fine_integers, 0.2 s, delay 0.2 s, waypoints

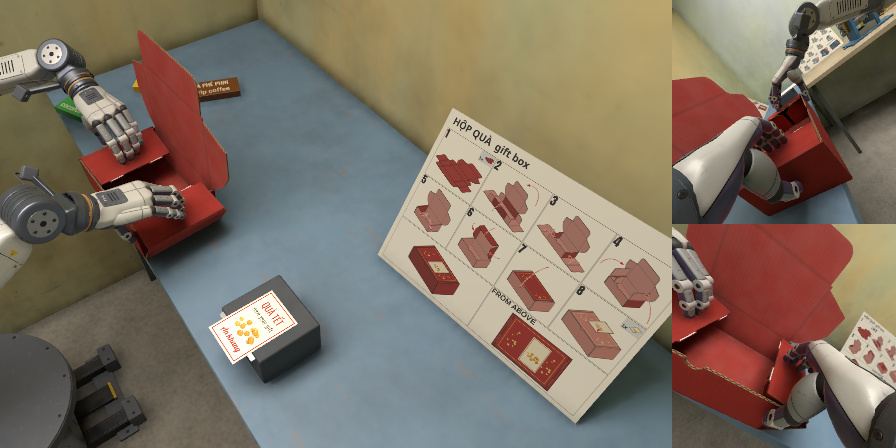R 565 -174 877, 27 14 -95, 94 18 29, 85, tips 15 0 125, 21 99 125, 4 102 124, -12 94 121, -28 95 107. L 552 43 867, 12 -43 -89, -24 86 -45, 61, tips 15 -9 125, 21 -85 125, 4 -85 125, -13 -84 122, -28 -87 109. Camera 572 -894 1604, 30 58 -76, 89 -46 -1
56536,-17437,87684,18969,23146,4248,8522,1485,42,12515,2074,9888,12473,446,10240,12426,-1213,9396,12124,-2799,9489,10695,55187,4319,86746,-3994,29674,-7028,6094,1509,-897,12457,2103,-8487,12545,392,-8497,12519,-1302,-8440,12156,-2776,-8710,10927

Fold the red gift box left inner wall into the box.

56536,-17482,86217,19291,23442,3702,7088,1484,115,12493,2073,9480,12573,444,9648,12539,-1218,9376,12125,-2799,9389,10695,55400,3829,84745,-3625,30763,-2997,6106,1496,-909,12458,2070,-8433,12546,355,-8404,12505,-1300,-8456,12158,-2733,-8618,10921
